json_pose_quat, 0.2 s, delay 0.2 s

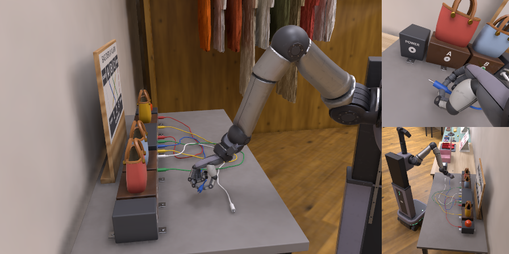R 309 -531 56, 47 5 -88, 11 -99 0, 3, tips 15 27 91, 16 47 92, 5 38 53, -8 36 47. Base. Camera 1062 -195 562, -85 -40 -35, -42 91 -4
{"arm": {"position": [0.309, -0.531, 0.056], "rotation": [0.013, -0.969, -0.054, -0.242], "gripper": 0.003, "thumb": [0.015, 0.027, 0.091], "index": [0.016, 0.047, 0.092], "middle": [0.005, 0.038, 0.053], "ring": [-0.008, 0.036, 0.047]}, "base": [0.000, 0.000, 0.000]}

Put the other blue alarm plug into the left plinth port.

{"arm": {"position": [0.312, -0.559, 0.055], "rotation": [-0.049, -0.951, 0.206, -0.227], "gripper": 0.000, "thumb": [0.016, 0.035, 0.087], "index": [0.018, 0.040, 0.089], "middle": [0.005, 0.038, 0.052]}}
